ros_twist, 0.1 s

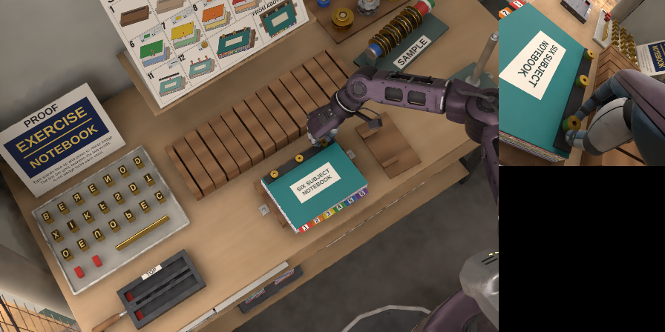R 562 -166 87, 0 2 -100, 30 95 2, 6, tips 12 25 104, 13 49 105, 6 38 58, -8 35 52, -18 34 47. Base. Camera 140 264 1413, 34 -18 -92, -64 -76 -9

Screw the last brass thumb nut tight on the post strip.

twist: {linear: {x: 0.000, y: 0.000, z: 0.000}, angular: {x: 0.00, y: 0.00, z: 0.00}}
gripper: {position: 0.013}
thumb: {thumb_x: 0.000, thumb_y: 0.000, thumb_z: 0.000}
index: {index_x: 0.009, index_y: -0.004, index_z: 0.001}
middle: {middle_x: 0.000, middle_y: 0.000, middle_z: 0.000}
ring: {ring_x: 0.000, ring_y: 0.000, ring_z: 0.000}
little: {little_x: 0.000, little_y: 0.000, little_z: 0.000}
cmd_vel: {linear: {x: 0.000, y: 0.000}, angular: {z: 0.00}}
